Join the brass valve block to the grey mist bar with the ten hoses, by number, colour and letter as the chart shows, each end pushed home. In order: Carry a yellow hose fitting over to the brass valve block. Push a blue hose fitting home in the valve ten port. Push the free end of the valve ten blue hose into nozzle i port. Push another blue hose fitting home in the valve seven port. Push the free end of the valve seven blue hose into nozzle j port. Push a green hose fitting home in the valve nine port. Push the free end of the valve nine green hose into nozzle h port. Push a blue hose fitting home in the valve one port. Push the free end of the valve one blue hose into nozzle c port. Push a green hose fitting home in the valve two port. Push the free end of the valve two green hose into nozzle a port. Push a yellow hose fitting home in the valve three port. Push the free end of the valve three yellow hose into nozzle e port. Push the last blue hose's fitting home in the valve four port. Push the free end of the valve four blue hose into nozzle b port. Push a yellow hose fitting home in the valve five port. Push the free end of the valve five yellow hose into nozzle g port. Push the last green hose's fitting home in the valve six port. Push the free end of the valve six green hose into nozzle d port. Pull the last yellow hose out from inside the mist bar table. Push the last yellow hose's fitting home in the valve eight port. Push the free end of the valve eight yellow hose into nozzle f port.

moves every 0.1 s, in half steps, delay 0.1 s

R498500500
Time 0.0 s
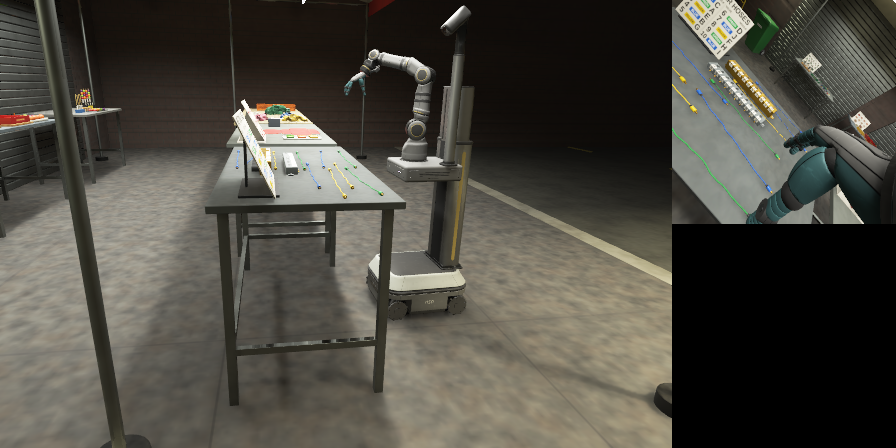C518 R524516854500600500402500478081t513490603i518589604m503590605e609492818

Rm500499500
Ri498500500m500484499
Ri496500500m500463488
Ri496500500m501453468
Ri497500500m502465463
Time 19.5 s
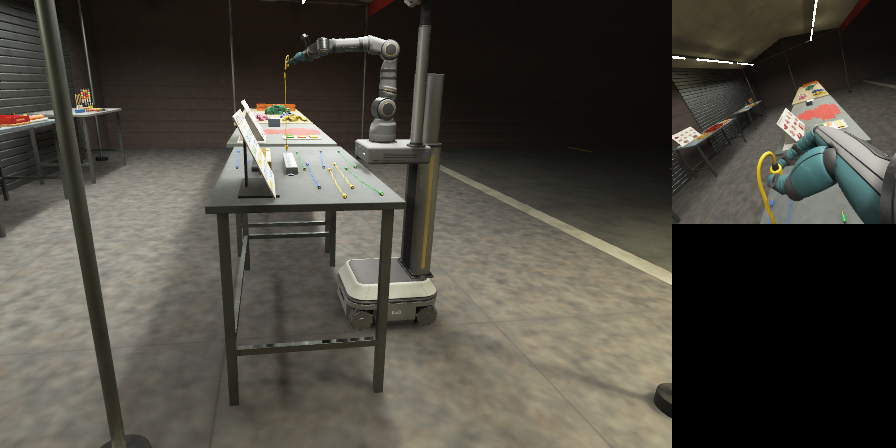C518 R439480814410543502502500600002t513530604i513551605m505538552e559465790

Re497502532
Re496504534
Re496504538
Re493506541
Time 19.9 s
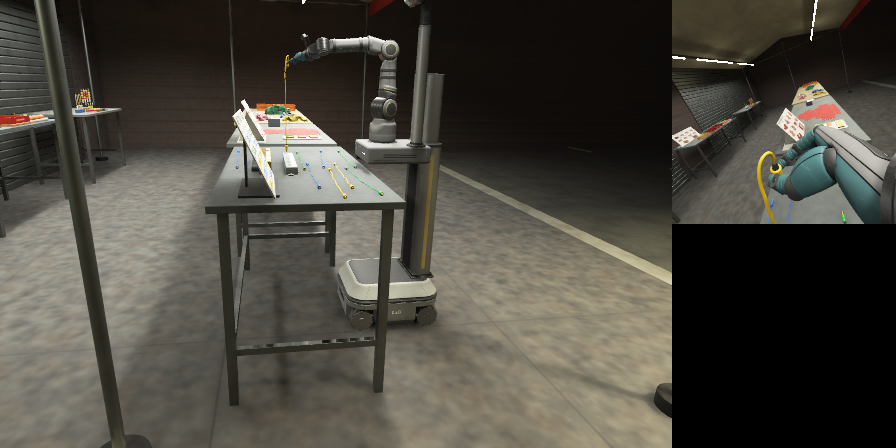C518 R439480814410543502502500600002t513530604i513551605m505538552e559466794

R499500516e496508548
R505498566500498498500e509512554
R511496617501494496500e521516556
R516494661499492496500e527520557
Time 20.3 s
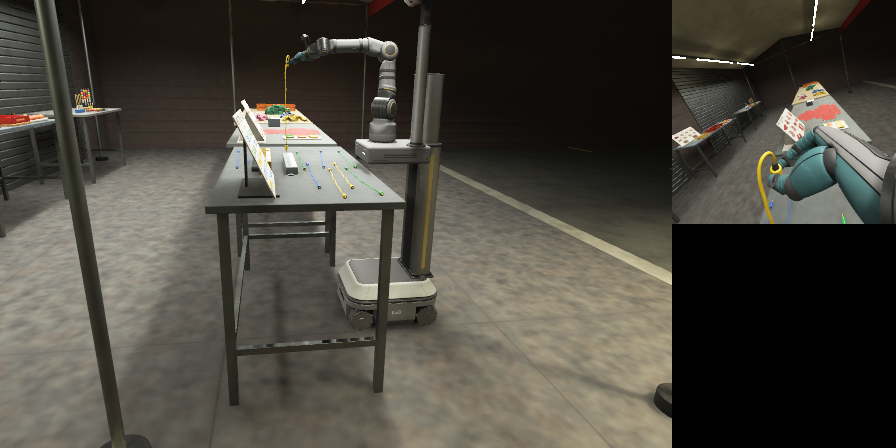C518 R439480818410543502502499600002t513530604i513551605m505538552e559467801

R518494677499490494500e523522558
R519494683501490494500e516526563
R519492683501490494500t502513496i502487495m500500501e506534574
R521492684501490496500t502515495i503484494
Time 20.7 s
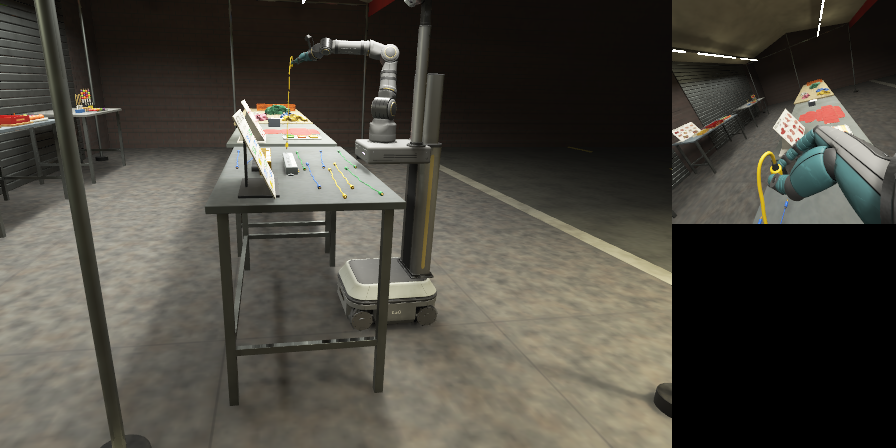C518 R441479840411546497497500600002t513530604i513551605m505538552e562470810

R521494684501490496500t502518493i503482492
R519502683501490496500t503521491i504479491
R517518681501490494500t503523489i504477489
R516546673501490494500t504525488i505476488
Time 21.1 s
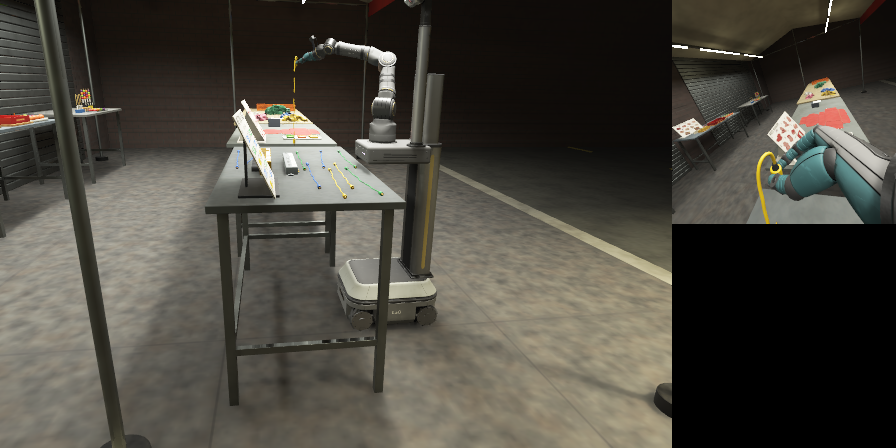C518 R444477872413548492491500600002t513530604i513550605m506538553e561478824

R515578658501492494500t504524489
R512616628501492494500
R507644592501492494500
R502664551501490494500t503520492i504480491e520560540
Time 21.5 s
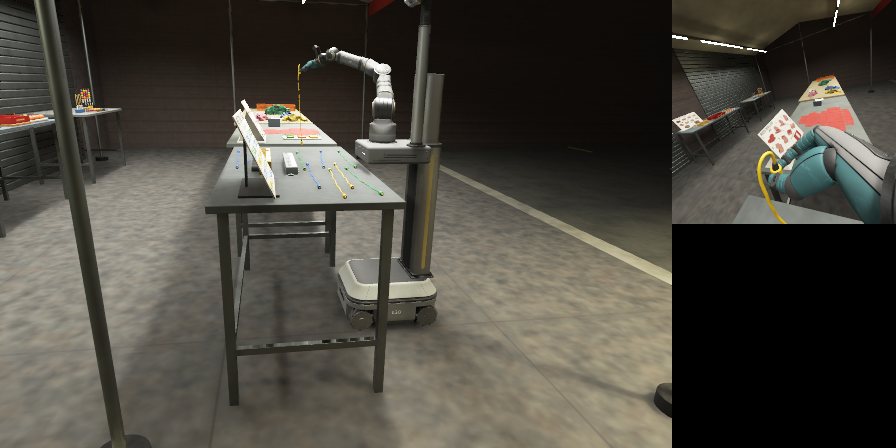C518 R446489895415551487486500599001t513530604i513550605m506538553e557491838

R497672516501490494500t503519493i504481492
R489672480501490494500t503521491i504478490
R480664448499490494500t504524489i505476489
R470646412499490494500i505476488
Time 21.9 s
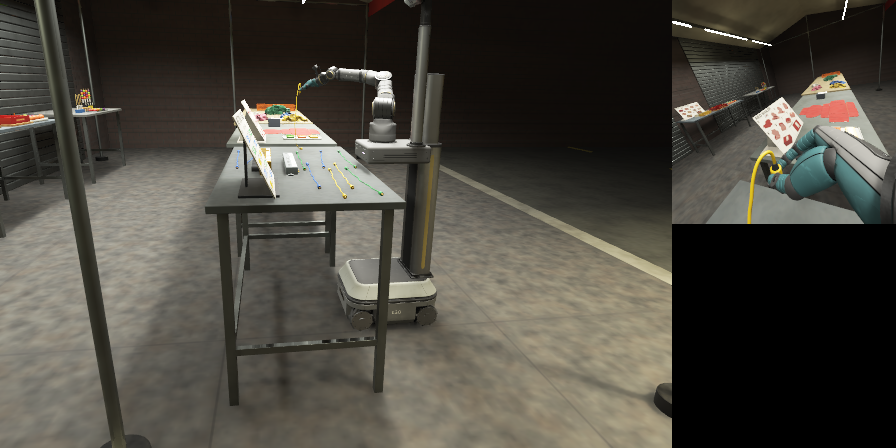C518 R446515898417554484481500598001t513530604i513550605m506538553e560499844

R462626384499490494500
R456600359499490494500t503524489
R452578344499490494500
R448560335499490494500
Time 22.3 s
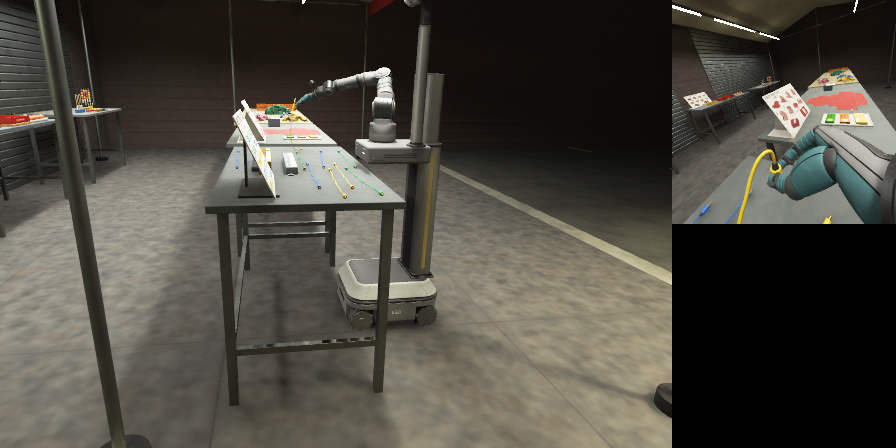C518 R441535881420556480476501597001t513530604i513550605m506538553e559495841

R447546331499490496500t503520491i504480491
R445540331501490496500t501512496i502487496m500500499
R445538329501488496500t501510496i502489496
R443538329501488494500
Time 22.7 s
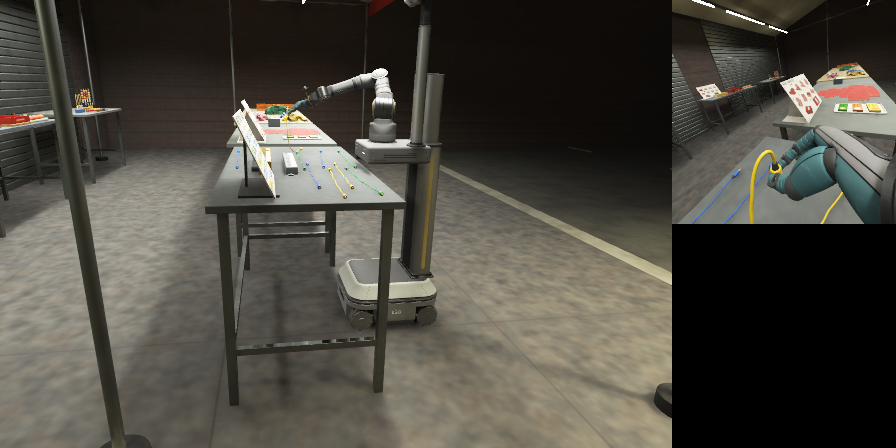C518 R433543856423558475471502596002t513530604i513551605m506538552e555496842

R445538331499490494500
R445538331499490494500m500500501
R445540331499490494500e397520483
R445540331501490494500
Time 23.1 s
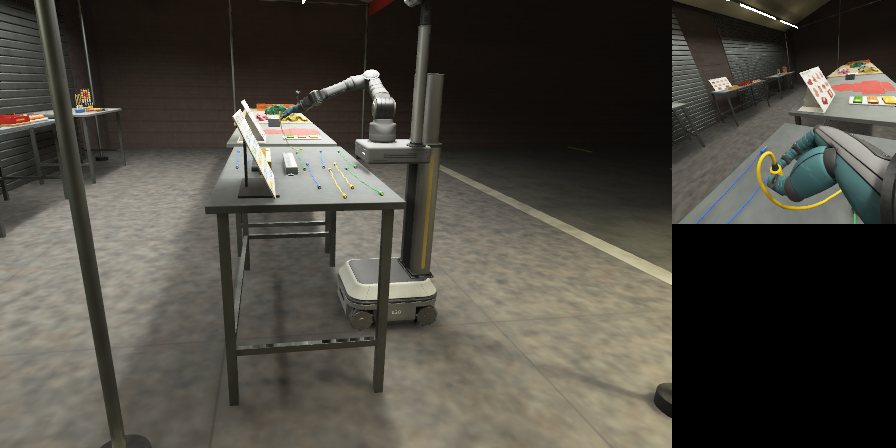C518 R425549830426561471466503594002t513529604i513550605m506538552e543498842

R445540329501492496500
R445542329501492496500
R446550337
R448566358498494498500
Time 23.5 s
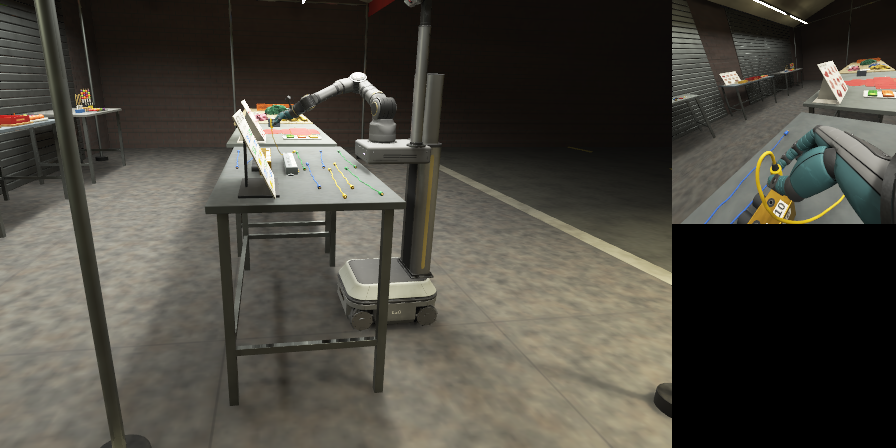C518 R417555803429562468462504592002t513529604i513550605m506538553e526501837

R455582389500496498500
R469588432t501512496e430546456
R483582467t501515495i502486495e455532468
R494564489t502518494i503483494e475520482
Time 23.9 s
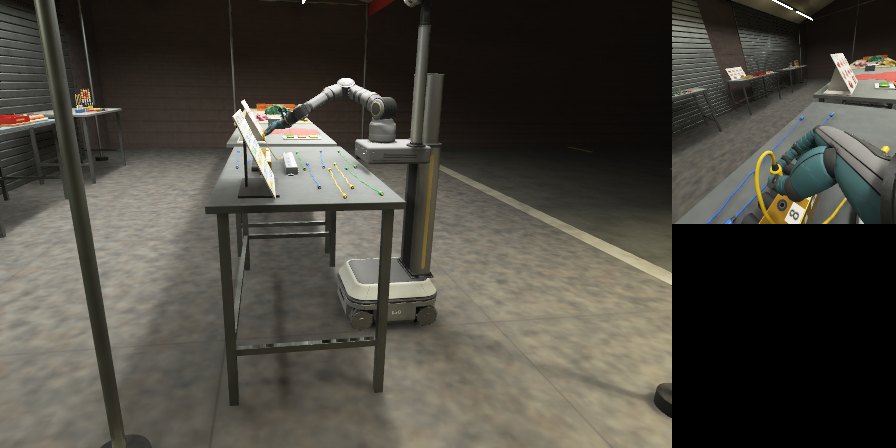C518 R410567787430563467460504592002t513529604i513550605m506538553e510509828

R500546498t502514496i502487496e487514492
Rt502511497i502489496
hold
hold
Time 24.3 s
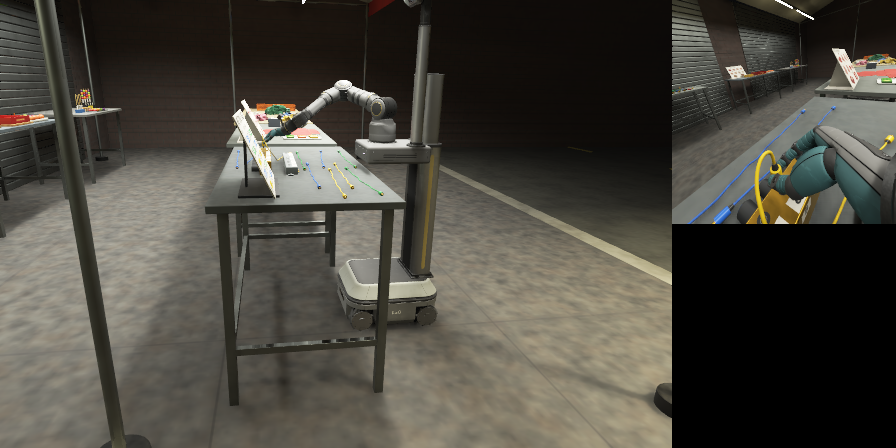C518 R410574786430563466460504591002t512529604i514550605m506538553e507512826

hold
hold
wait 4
R500498500498508500500
R500498500498516500500
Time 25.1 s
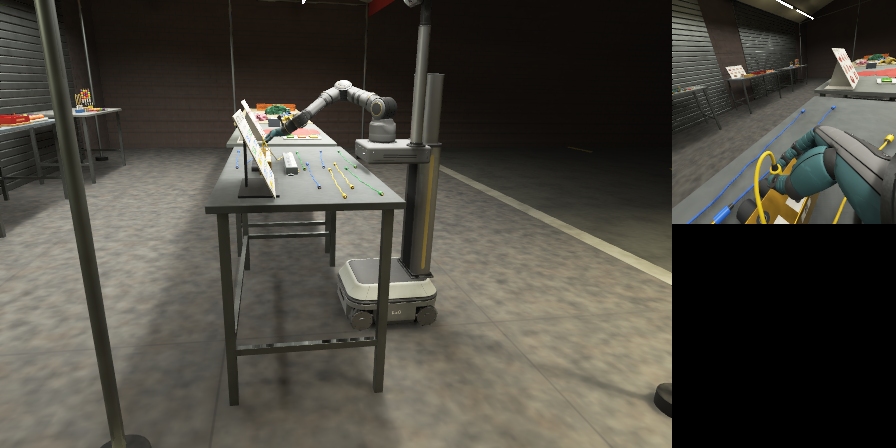C518 R410574786430563466460504591002t512529604i514550605m506538553e507512826

R500496498498528500500
R503496496498538500500e472498461
R503498496496546499500e466492446
R503498496496548499500
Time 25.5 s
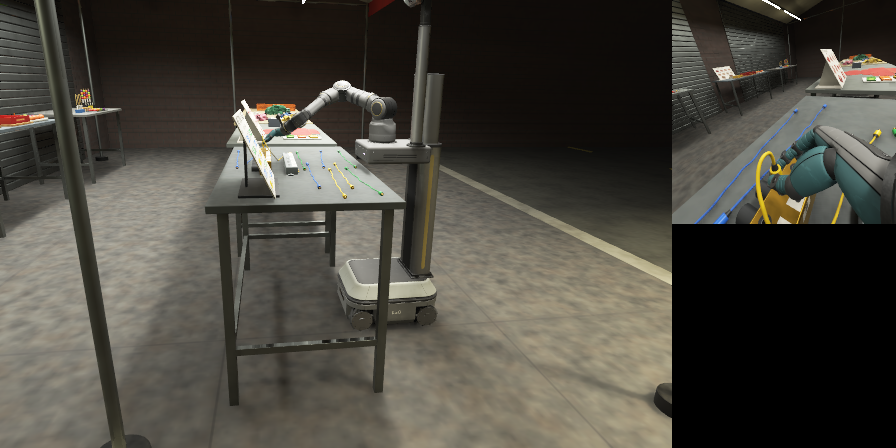C518 R410574786427563474470505595002t512529604i514550605m506538553e505512823

R501500496496548499500t503513495i501488495
R501500496496544499500t503512496i501489496
R501502496498536500500
R500502498498528500500
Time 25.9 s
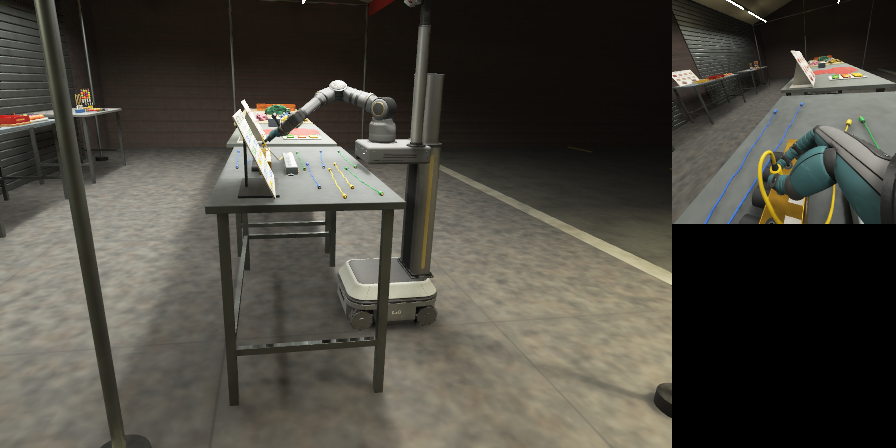C518 R410574786423563489492507599002t513529604i514550605m506538553e500513815

hold
R502502500500510500500
hold
hold
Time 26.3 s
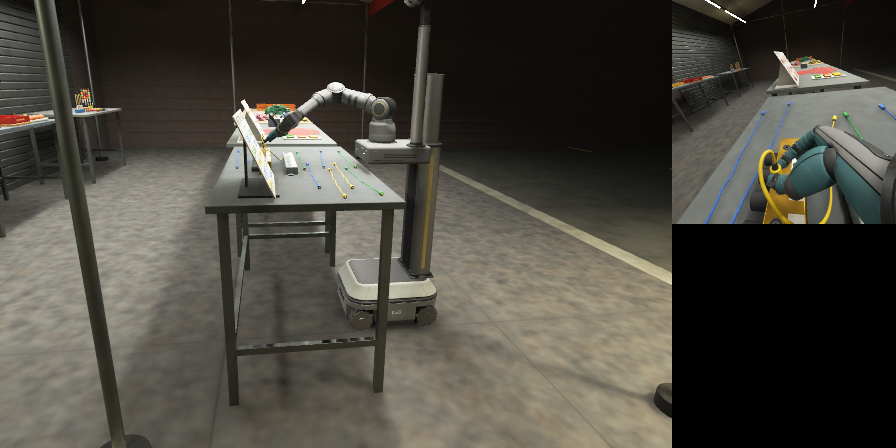C518 R410574786422563500506508599002t514529604i513551605m506538553e497515811

hold
hold
R498504498506500501500
R496510497510500500500
R496514497512500500500
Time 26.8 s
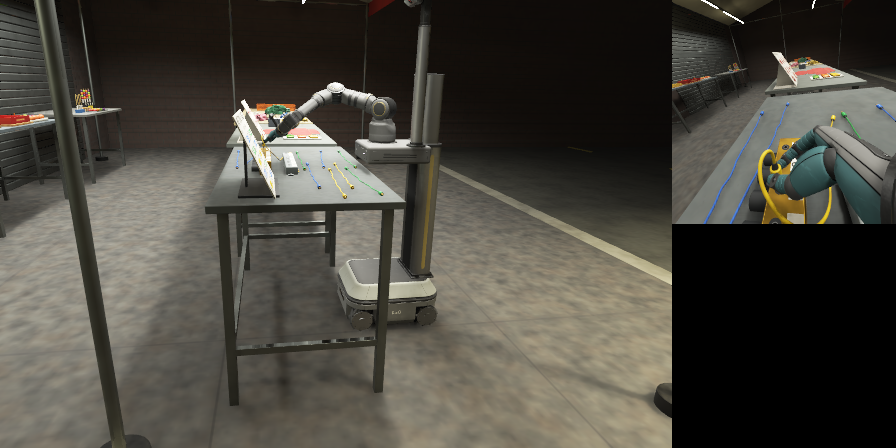C518 R410575786422563501508507599002t514529604i513551605m506538553e497515811

R498516500
R500514500
R500514500
hold
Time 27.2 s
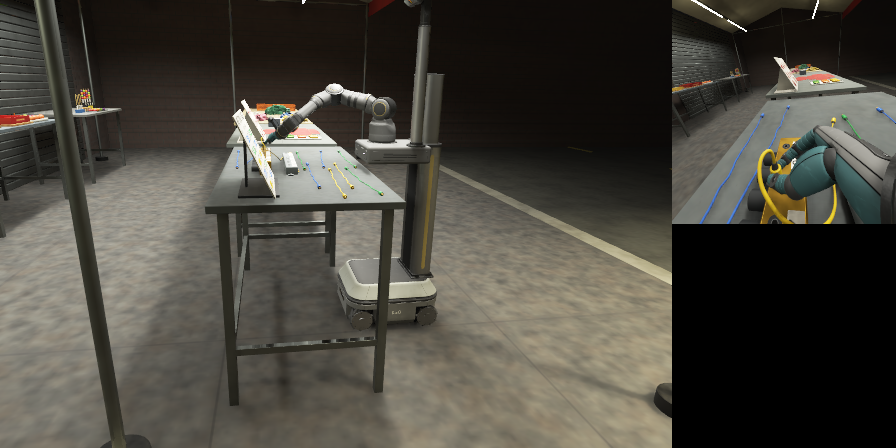C518 R410577786422563504508502600002t514529604i513551605m506538553e496517808

Rt500511496
hold
hold
R500504500
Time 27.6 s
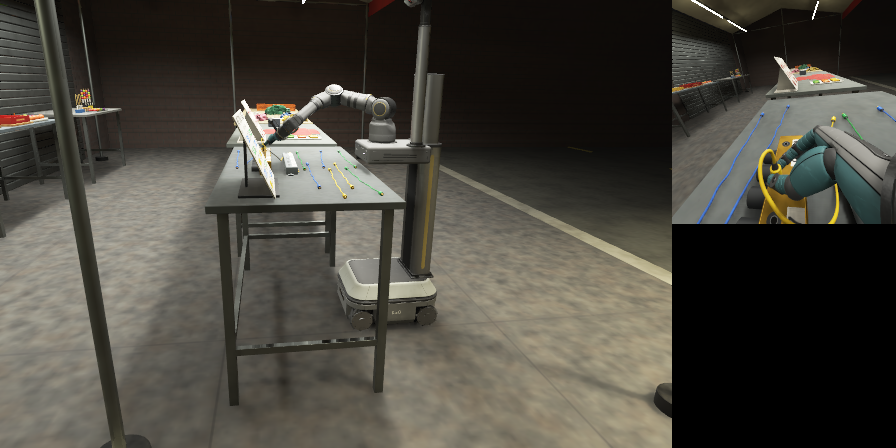C518 R410578786422563505508502600002t513529604i513550605m506538553e496517808

R500506502
R500510502
R500512502t501514495i502486495
Rt501517494i502484494
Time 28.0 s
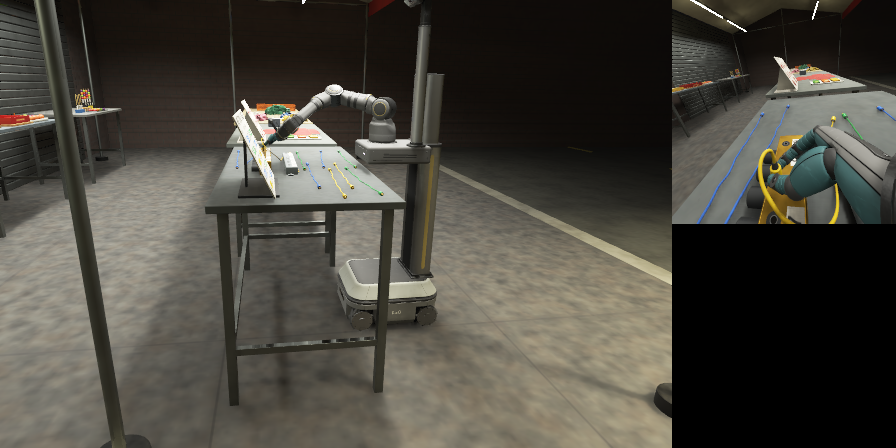C518 R410578786422562505508502600002t514529604i514550605m506538553e495518808

Rt501519492i503481492
Rt500521491i504479491
Rt500523490i504477489
Rt500524489i505475488
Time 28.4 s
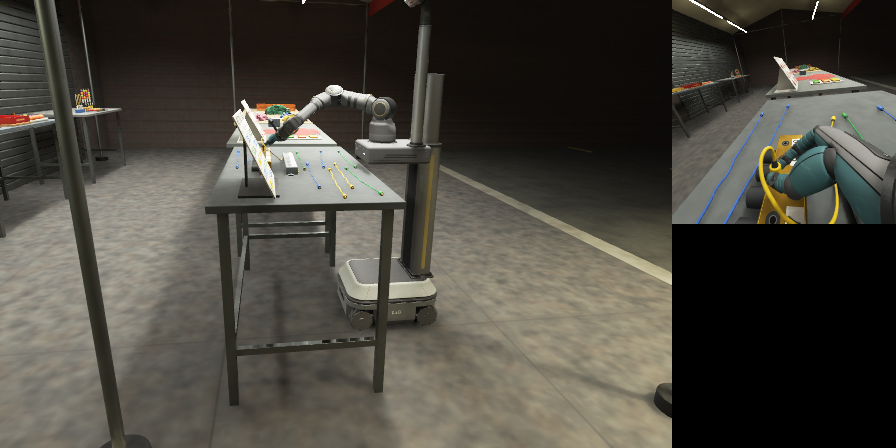C518 R410579786422562505508502600001t515530604i513550605m506538553e495518808

hold
R498508500
R498510500
R500512498
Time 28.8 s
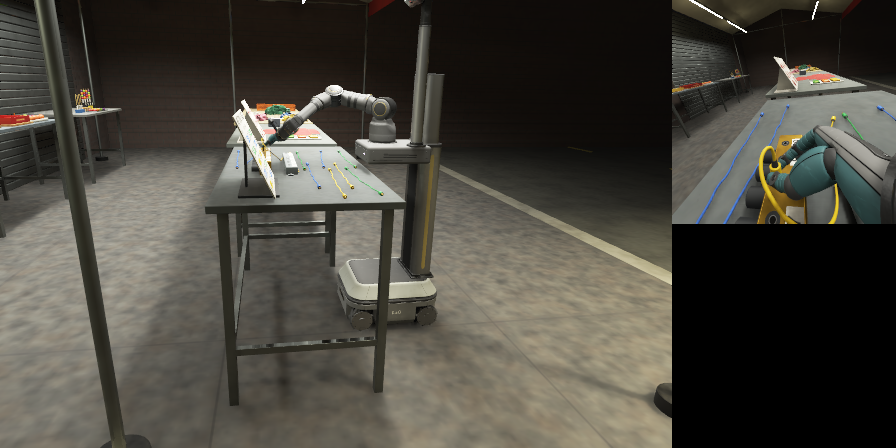C518 R410579786422562505508502600001t515530604i513550605m506538553e495518808

R500514498
hold
R498514498
hold
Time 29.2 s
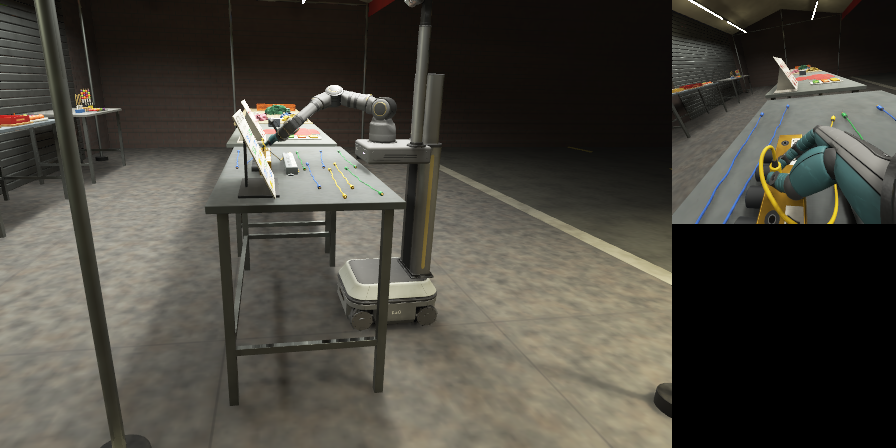C518 R410579786422562505508502600001t516530604i513550605m506538553e495518808

Rt498524489
hold
hold
R498514498
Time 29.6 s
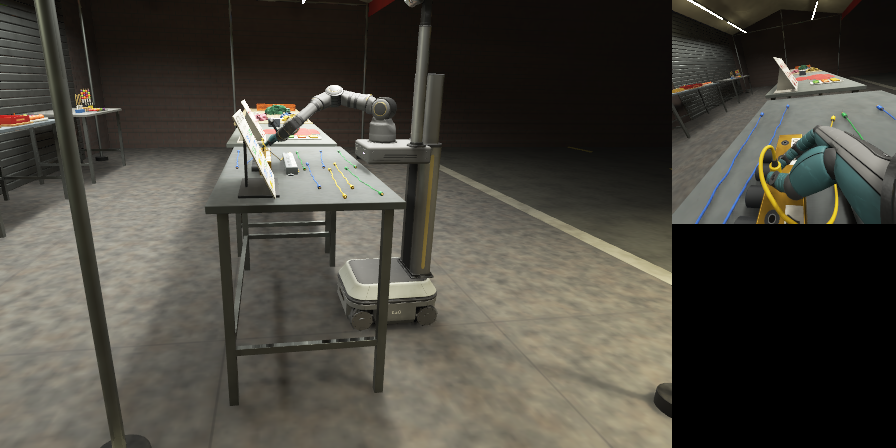C518 R410579786422562505508502600001t516531604i513550605m506538553e495518808

R498516498
hold
hold
Rt497523489
hold
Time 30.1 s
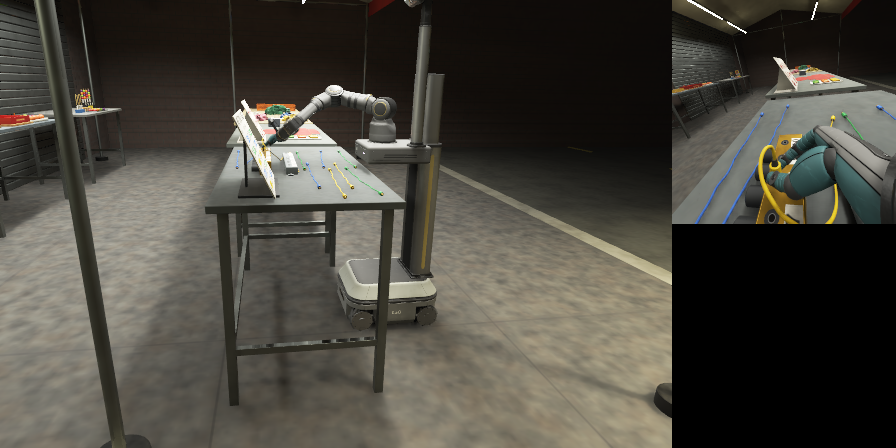C518 R410579786422562505508502600001t516531604i513550605m506538553e495518808

hold
R496516497
R496518497
Rt496523489i505475487
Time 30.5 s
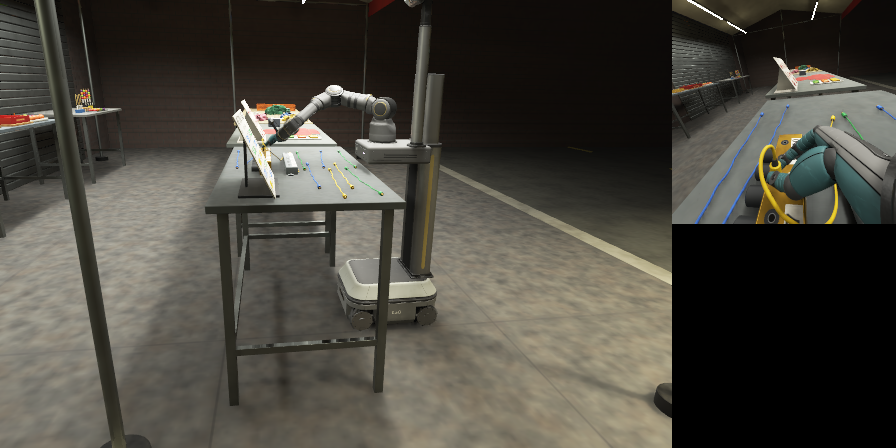C518 R410579786422562505508502600001t516531604i513550605m506538553e495518808

Rt500524489i504476488
hold
hold
R496516499
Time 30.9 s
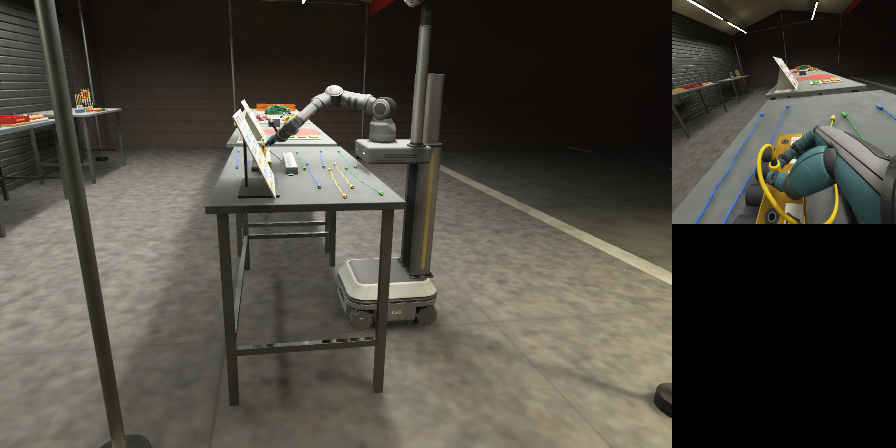C518 R410579786422562505508502600001t517531604i515550605m506538553e495518808

hold
hold
R498506500
R498498500
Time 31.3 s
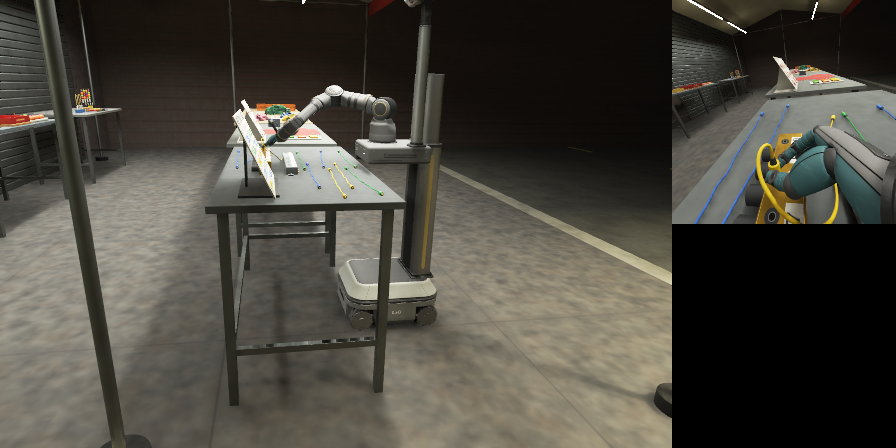C518 R410579786422562505508502600001t517531604i515550605m506538553e495519808

R498494500
R498492500
R498486500
R500480500t500521491i502478490
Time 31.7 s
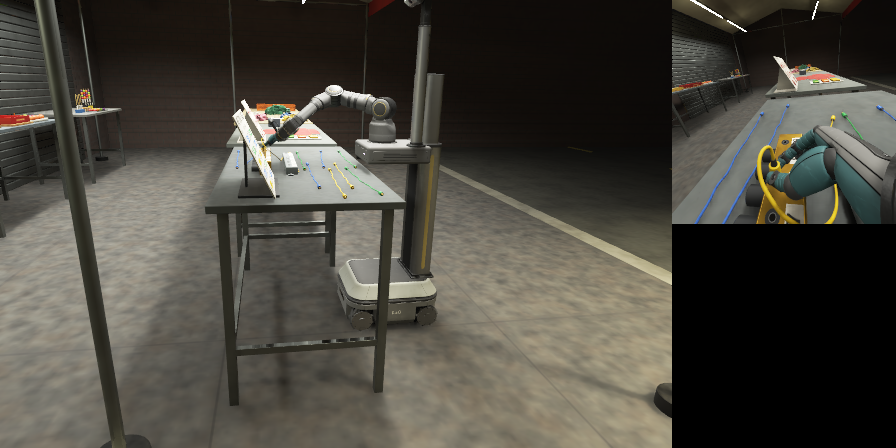C518 R410579786422563505508502600001t516531604i515550605m506538553e495518808

R500482500t501514495i501486494m500500499
Rt501511496i500489496
hold
hold
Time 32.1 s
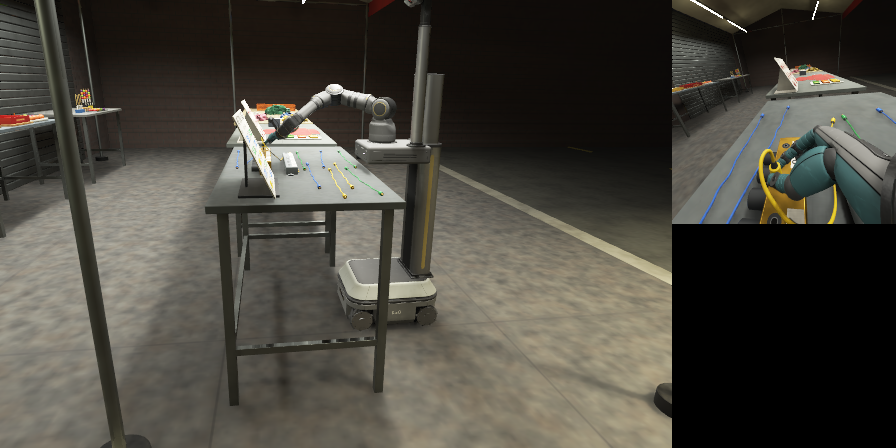C518 R410577786422563505507502600002t514530604i514551605m506538552e496517808

hold
R500500502496500501500
R501502504492500501500
R501506504
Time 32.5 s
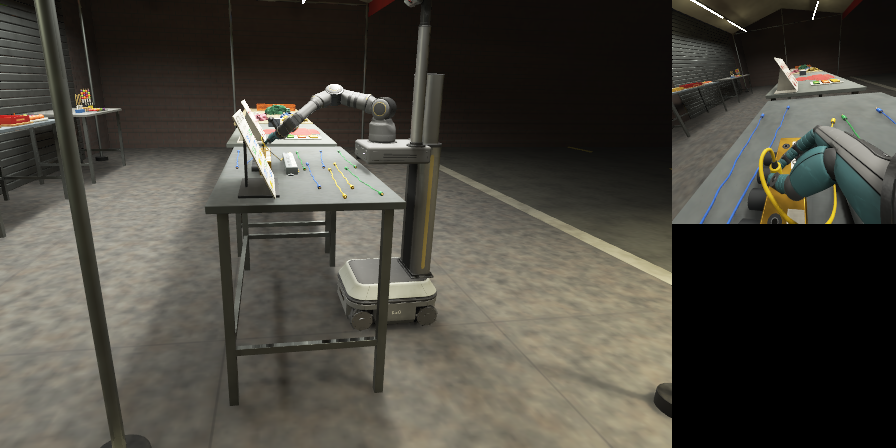C518 R410576786422563504508502600002t514530604i513551605m506538552e496517809

R501510504
R500512502
R500512500
R500510500
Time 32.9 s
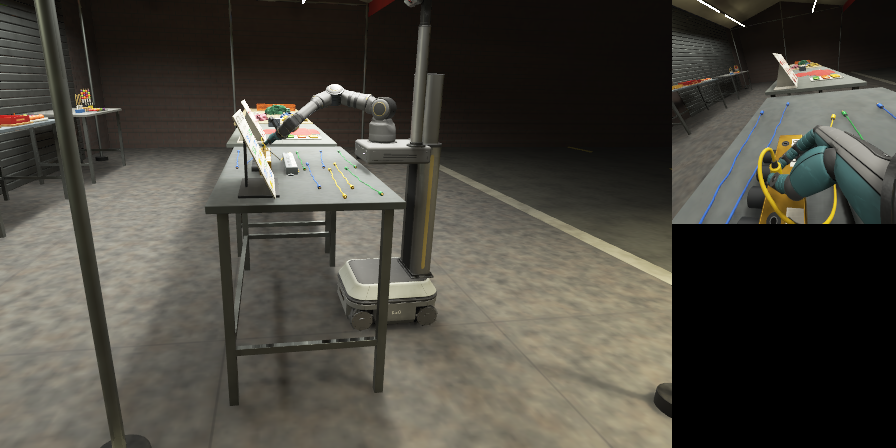C518 R410577786422563502507506600002t514530604i513551605m506538552e496517810

Rt502511496m500500501
hold
hold
hold
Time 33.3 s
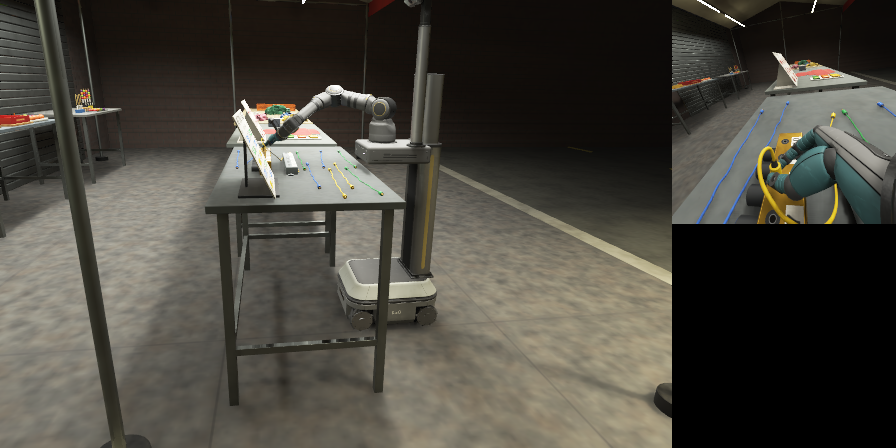C518 R410579786422563502508506600002t515530604i513551605m506538552e496518810

hold
R498504500
R498508498
R498510498
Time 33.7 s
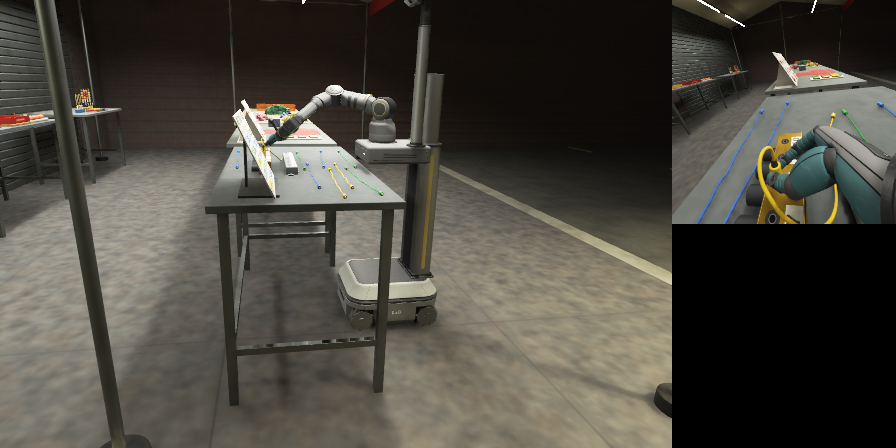C518 R410579786422563502508506600002t515530604i513551605m506538553e496518810

R500512498t501514495i502486495
R500512500t501516494i503483494
Rt500519492i503481492
R498510500t500521491i504479490
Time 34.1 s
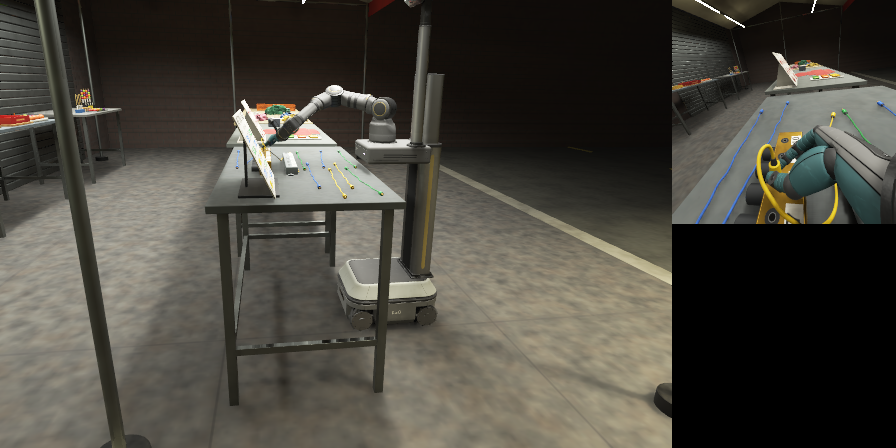C518 R410579786422562503508505600001t517530604i513551605m506538553e496518809

Rt500523490i505476489
Rt500523489i505475488
hold
Rt499523489
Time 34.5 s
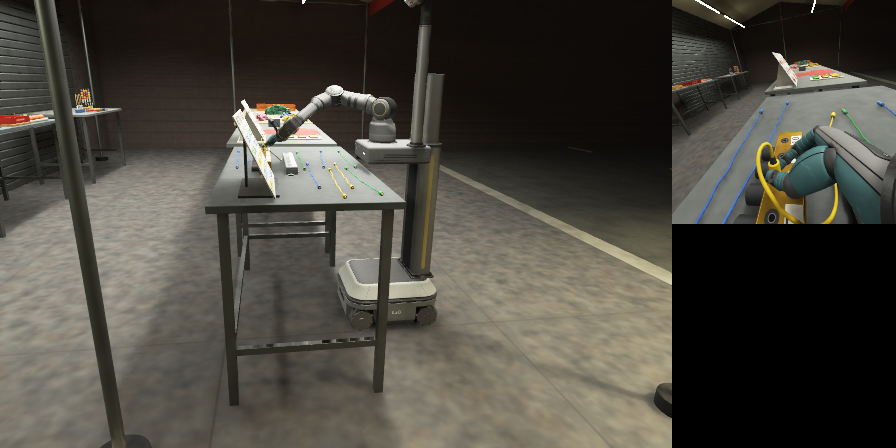C518 R410579786422562503508505600000t518531604i513551605m506538553e496518809

R499510496
R499512494
R499514494
R499516496
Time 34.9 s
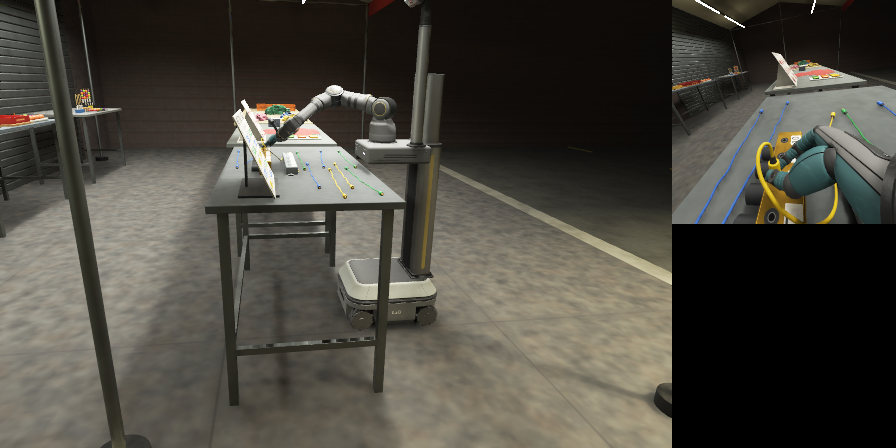C518 R410580786422562503508505600000t518531603i513551605m506538553e496518809

hold
Rt497523489
hold
hold
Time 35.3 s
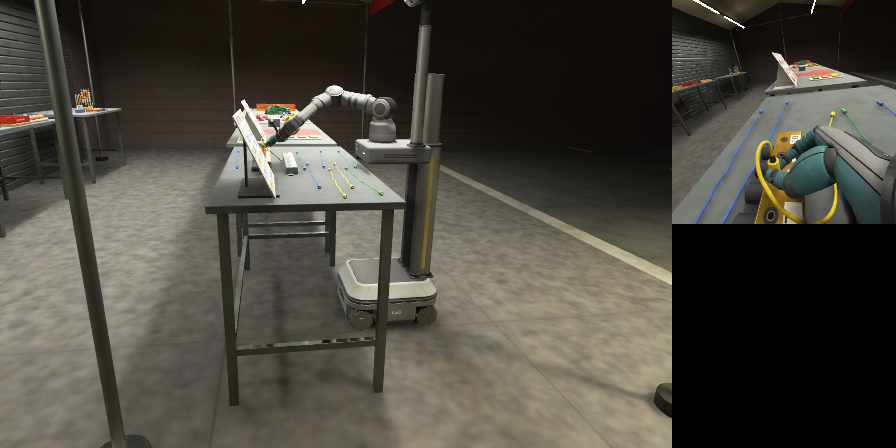C518 R411580786421562503508505600000t519532603i513551605m506538553e496519809

R497514495
R497516493
Rt495522490
R497518493
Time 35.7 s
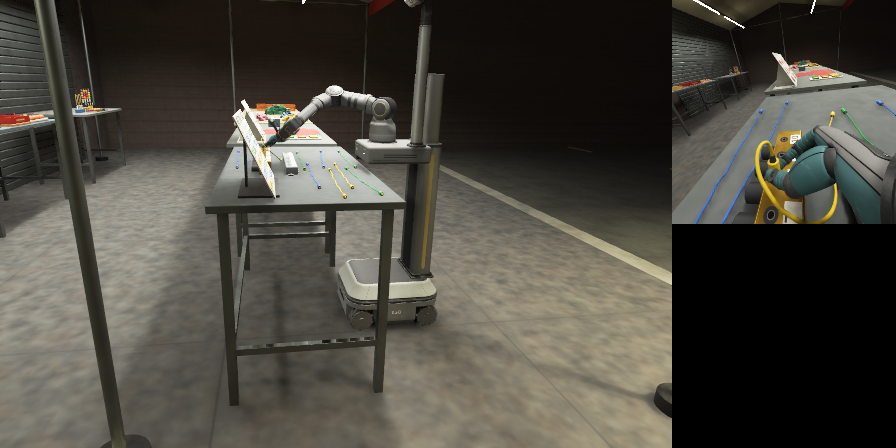C518 R411580786421562503508505600000t519532603i513551605m506538553e496519809

R497518495
Rt498523489
hold
Rt500517491i503483491
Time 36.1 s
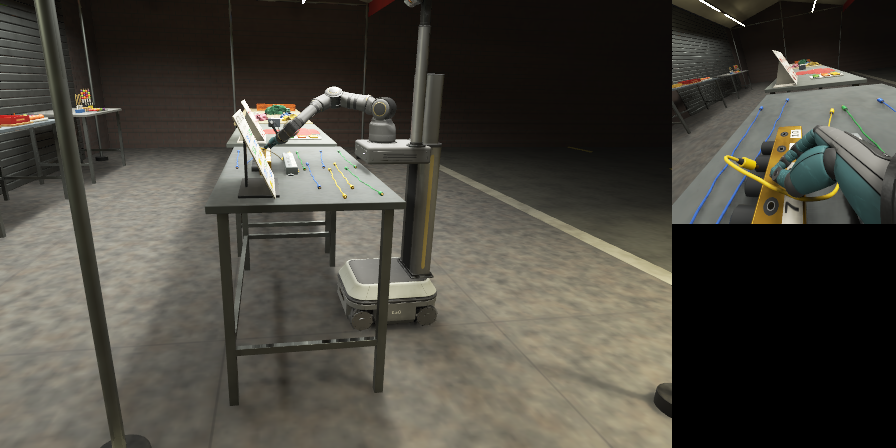C518 R410582785422563502508506600000t516537602i514544603m506538553e495520809

Rt496494503i499506503m500499510
Rt496497503i499503503
Ri499501502
Rt499502501i500496500
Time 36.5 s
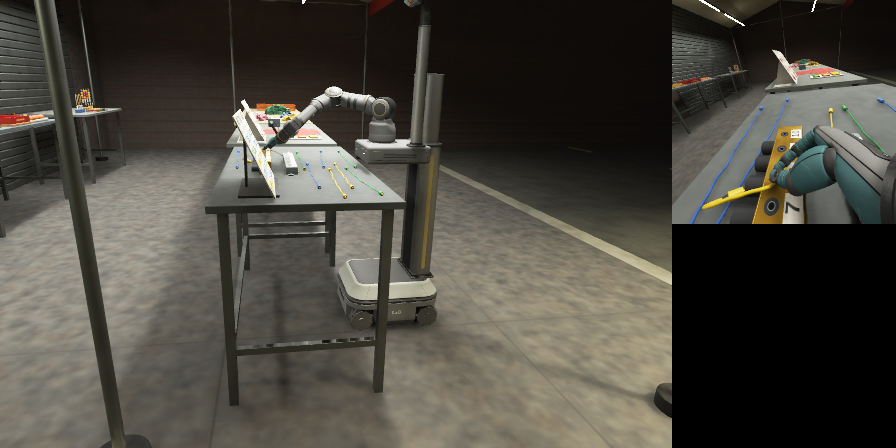C518 R410582785422563502508506600000t513534604i514548606m506536561e495520808

Rt500504500i501494499
Rt500503500i501496499
R500494500t499492500i499506500
R500486500t500486499i499512499
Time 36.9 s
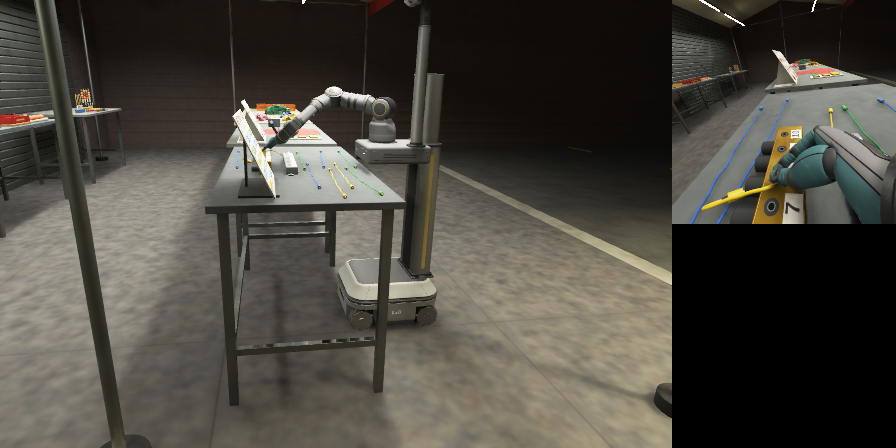C518 R410582785422563502508506600000t513535605i514545606m506537563e495520809

R500472500i499512500
R500462500t500491500
R500452500
R500450500
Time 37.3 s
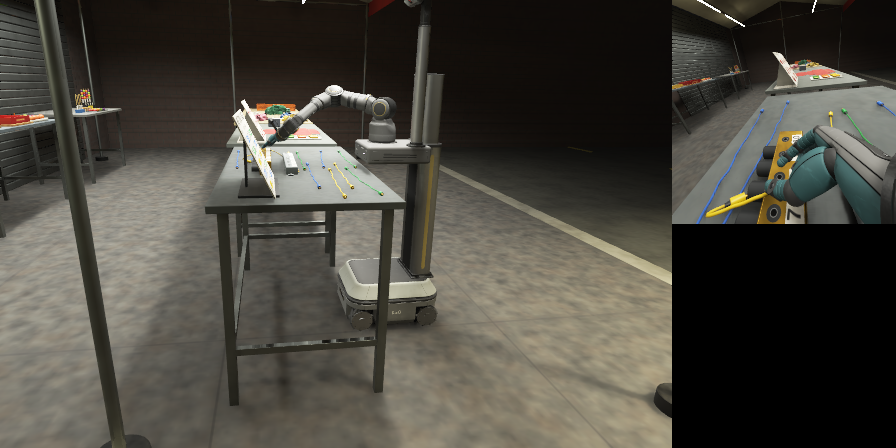C518 R410579785422563502507506600011t513523604i513556605m506537563e496518809

R500448500
R500452500
R500458500e508474501
R500468502e506478499
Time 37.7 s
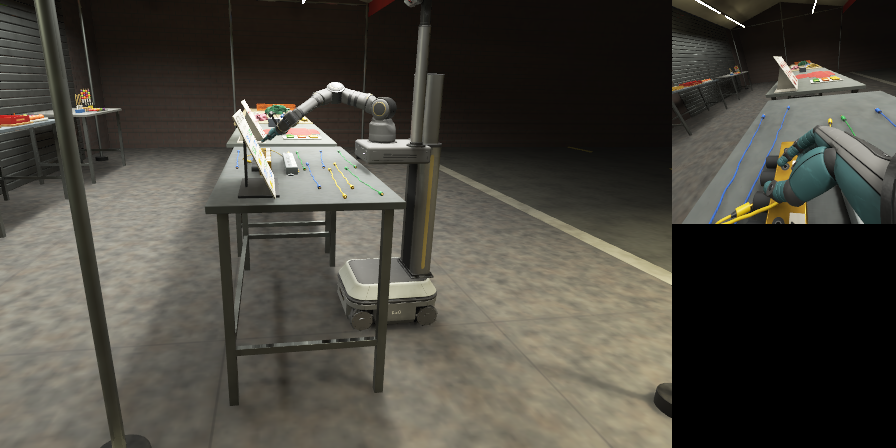C518 R410572785422563502507506600014t513521605i513557606m506537563e497514810

R500478500
hold
R500494500
hold
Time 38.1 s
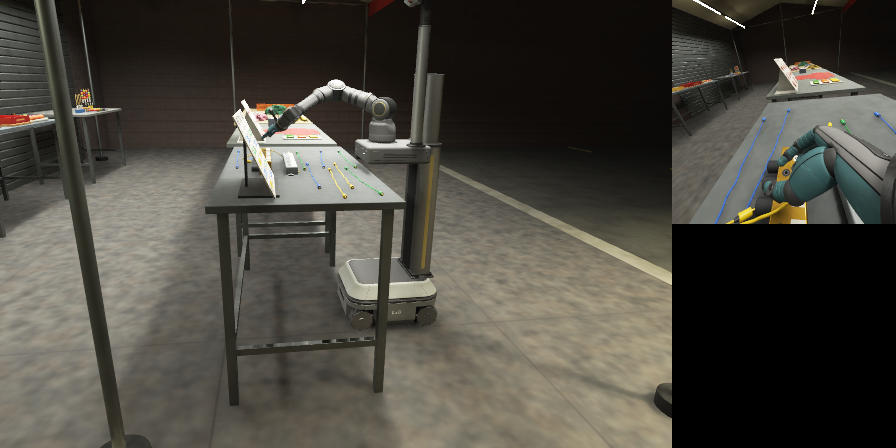C518 R410567785422563502508506600014t513521605i513557606m506537563e498512810

hold
hold
hold
hold
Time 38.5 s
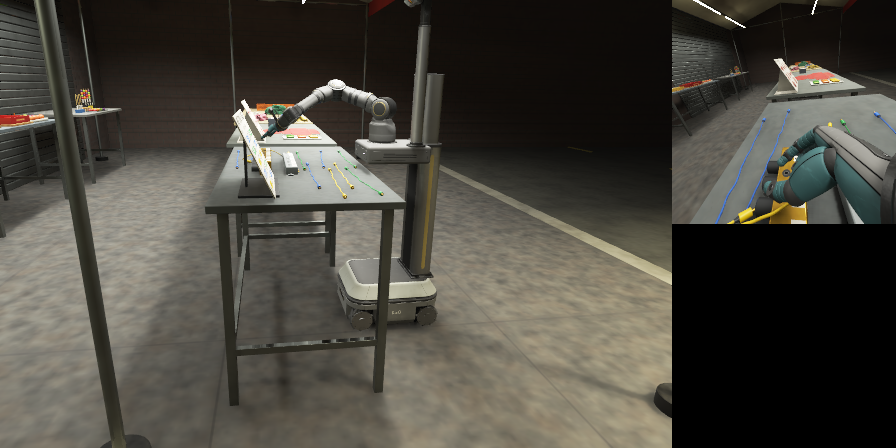C518 R410567785422563502508506600014t513521605i513557606m506537563e498511810

hold
B503495500
B510484499
B518471499
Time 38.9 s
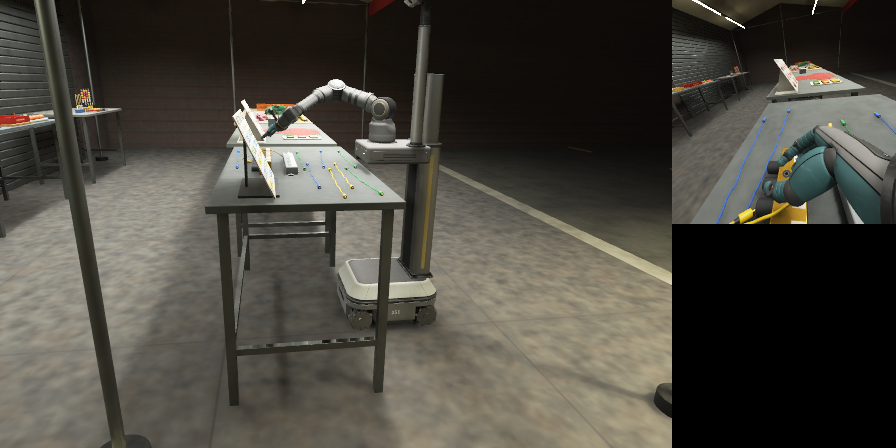C518 R410567785422563502508506600014t513521605i513557606m506537563e497511810

B525459498
B529451498
B532446498
B532446498
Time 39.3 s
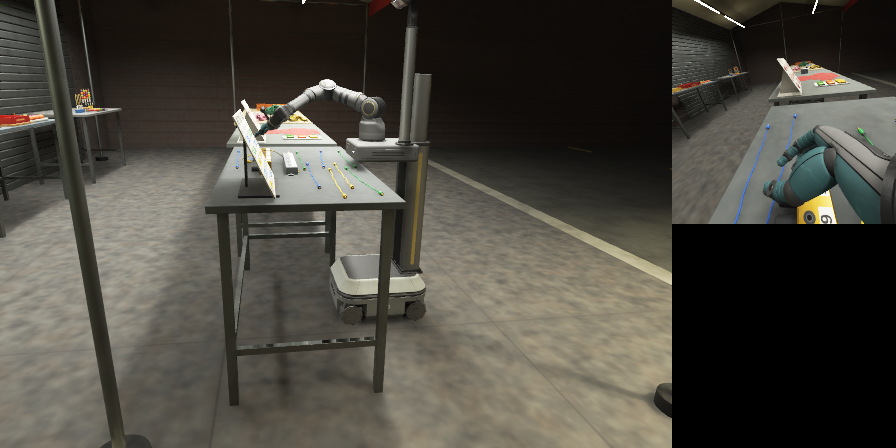C518 R397567802422563503508506600014t513521605i513557606m506537563e486511824

B531449498
B526457498
B520468499
B511481499
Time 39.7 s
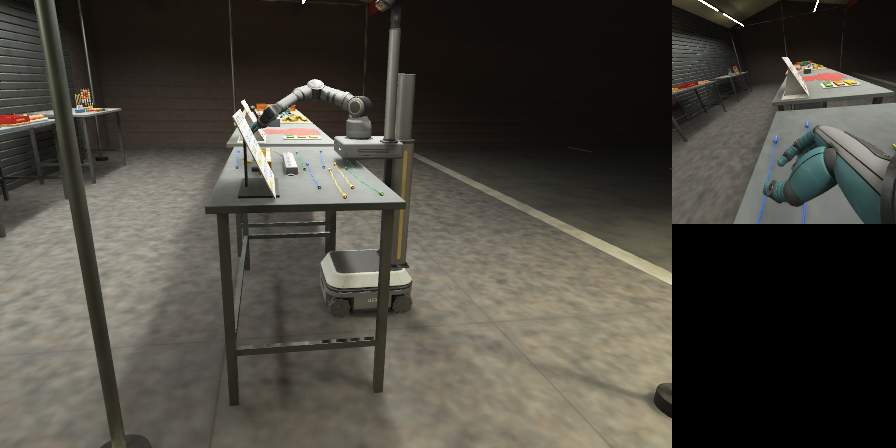C518 R381568820422563503509506599014t513521605i513557606m506537563e471511842

hold
hold
hold
hold
